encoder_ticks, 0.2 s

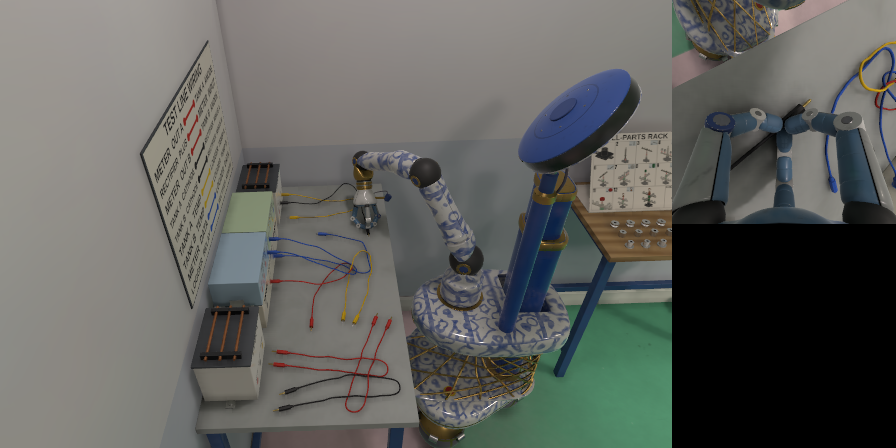R joints 22 24 -31 94 28 93 -94, 377 -204 6, -4 51 -86, 83 50 26, 5, tips 0 -11 132, 9 5 129, -8 6 132. Torso joints 289. Base. Camera 474 1164 1134, 1 -78 -63, -100 1 -3
2293,2325,1692,3115,2367,3106,982,5,0,-11,132,9,5,129,-8,6,132,289,0,0,2048

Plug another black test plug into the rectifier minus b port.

2293,2319,1692,3110,2363,3115,987,0,0,-5,127,6,3,129,0,-1,125,289,0,0,2048
